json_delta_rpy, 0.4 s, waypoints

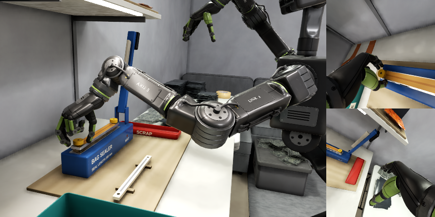R 422 72 408, 0 0 -100, 100 0 0, 96, tips 15 -12 123, 21 106 124, 4 106 125, -13 107 122, -28 104 102. L 563 569 113, 1 0 -100, -61 -79 -1, 41, tips 15 -19 124, 24 -74 125, 6 -74 125, -10 -41 63, -21 -39 57. Base. Camera 38 1050 385, 46 -85 -25, -87 -48 4

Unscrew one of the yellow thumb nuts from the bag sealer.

{"right": {"position": {"x": -0.5, "y": 0.2, "z": 0.1}, "rotation": {"roll": 0.1, "pitch": 0.0, "yaw": 0.0}, "thumb": {"thumb_x": 0.0, "thumb_y": 0.1, "thumb_z": 0.0}}, "left": {"position": {"x": 7.4, "y": 5.3, "z": 0.9}, "rotation": {"roll": 0.0, "pitch": 0.2, "yaw": -19.1}, "grip": 0.43, "thumb": {"thumb_x": 0.1, "thumb_y": -0.1, "thumb_z": 0.0}, "index": {"index_x": 0.0, "index_y": 0.1, "index_z": 0.0}, "middle": {"middle_x": 0.0, "middle_y": -0.6, "middle_z": 0.0}, "ring": {"ring_x": 0.0, "ring_y": 0.0, "ring_z": 2.0}, "little": {"little_x": 0.2, "little_y": -0.1, "little_z": 0.4}}, "base": {"forward": -0.2, "left": -0.6, "turn_left": 0.0}}
